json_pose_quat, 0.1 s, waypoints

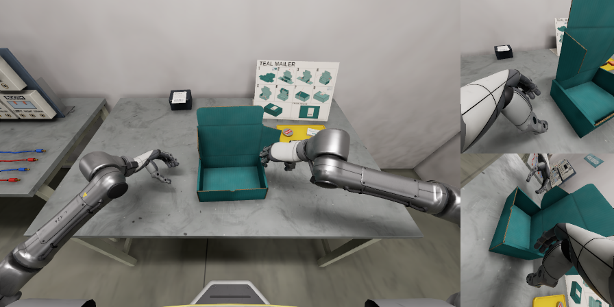R 534 -168 135, 29 -10 -95, 38 93 2, 59, tips 12 13 134, 25 88 135, 7 88 135, -11 89 131. L 529 221 105, -4 -57 -82, -100 6 0, 60, tips 12 -13 134, 25 -89 136, 6 -89 135, -12 -89 131. Base. Head 0 49. Camera 132 0 669, 65 0 -76, 0 -100 0
{"right": {"position": [0.534, -0.168, 0.135], "rotation": [0.154, 0.191, 0.969, -0.021], "gripper": 0.059, "thumb": [0.012, 0.013, 0.134], "index": [0.025, 0.088, 0.135], "middle": [0.007, 0.088, 0.135], "ring": [-0.011, 0.089, 0.131]}, "left": {"position": [0.529, 0.221, 0.105], "rotation": [0.220, 0.654, -0.694, 0.204], "gripper": 0.060, "thumb": [0.012, -0.013, 0.134], "index": [0.025, -0.089, 0.136], "middle": [0.006, -0.089, 0.135], "ring": [-0.012, -0.089, 0.131]}, "base": [0.000, 0.000, 0.000], "head": [0.000, 0.856]}

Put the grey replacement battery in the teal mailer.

{"right": {"position": [0.534, -0.218, 0.140], "rotation": [0.085, 0.319, 0.944, -0.013], "thumb": [0.013, 0.013, 0.134]}, "left": {"position": [0.530, 0.222, 0.105], "thumb": [0.013, -0.013, 0.134], "middle": [0.006, -0.089, 0.136]}, "base": [0.000, 0.000, -0.001], "head": [0.002, 0.856]}
